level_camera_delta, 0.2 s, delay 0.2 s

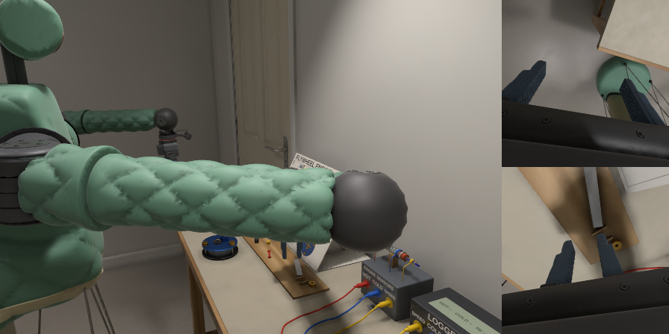R 92 528 994, 0 100 0, 100 0 3, 31. L -328 403 1460, 0 100 0, 40 0 -92, 100. Base. Camera 615, -1 26 97, 100 5 0

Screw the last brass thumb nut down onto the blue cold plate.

R539501462500445500500 L500500500 B500500500
